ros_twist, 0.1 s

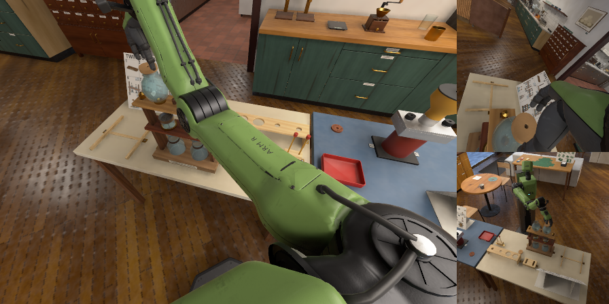R 715 -38 437, 0 -1 -100, 97 24 0, 72, tips 15 3 125, 24 90 125, 6 90 125, -10 40 66. Base. Head -25 52. Camera 118 -32 685, 56 -26 -79, -42 -91 0

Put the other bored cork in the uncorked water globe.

twist: {linear: {x: -0.003, y: 0.002, z: 0.084}, angular: {x: 0.00, y: 0.00, z: -0.07}}
gripper: {position: 0.072}
thumb: {thumb_x: 0.000, thumb_y: 0.000, thumb_z: 0.000}
index: {index_x: 0.000, index_y: 0.000, index_z: 0.000}
middle: {middle_x: 0.000, middle_y: 0.000, middle_z: 0.000}
ring: {ring_x: 0.000, ring_y: 0.000, ring_z: 0.000}
cmd_vel: {linear: {x: 0.000, y: 0.000}, angular: {z: 0.00}}
head: {pan: 0.00, tilt: 0.00}
